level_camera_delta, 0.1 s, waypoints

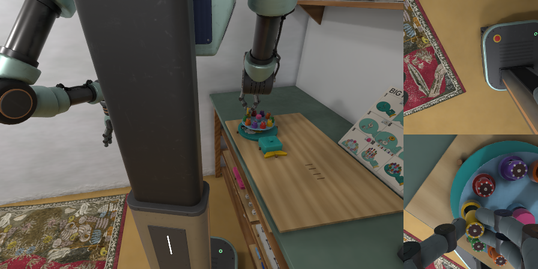R 213 487 992, 0 100 0, 78 0 -62, 8, tips 0 -12 145, 12 13 147, -12 14 146. L -343 498 721, 0 100 0, 95 0 -32, 126, tips 0 75 145, 12 -74 147, -12 -74 147. Base. Camera 608, -2 54 84, 100 4 0

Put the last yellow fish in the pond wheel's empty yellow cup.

R499501501501500500492t500508497i500495498m500493498 L501499498 B500500500
